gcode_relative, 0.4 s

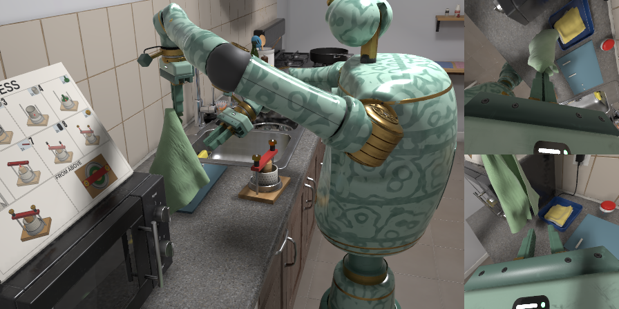R 454 -35 251, 64 58 -50, 67 -74 1, 26. L 503 76 393, 2 1 -100, 63 -78 1, 2. Base. Camera 128 1126 726, 20 -90 -39, -98 -21 -4

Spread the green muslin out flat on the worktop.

T1 G91 G1 X1.6 Y19.4 Z0.6 A3.8 B-3.2 C-5.9 S25.8
T2 G91 G1 X0.0 Y0.0 Z0.0 A0.0 B0.0 C0.0 S0.0
